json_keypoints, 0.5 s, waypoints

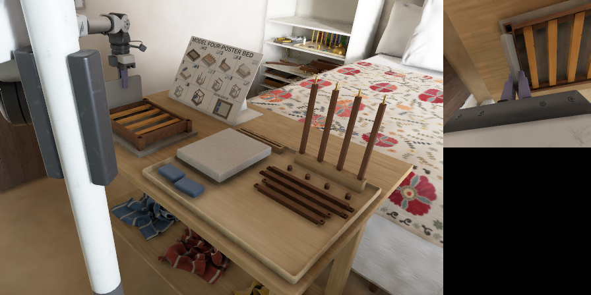R 910 186 141, -1 1 -100, -54 -84 0, 7. Base. Camera -222 -400 571, 86 15 -49, 19 -98 5
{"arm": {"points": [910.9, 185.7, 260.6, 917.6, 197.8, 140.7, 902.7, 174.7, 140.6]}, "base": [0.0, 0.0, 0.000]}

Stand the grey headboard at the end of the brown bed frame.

{"arm": {"points": [910.7, 185.6, 258.2, 928.4, 214.7, 138.3, 891.8, 157.9, 138.1]}, "base": [0.3, 0.2, 0.000]}
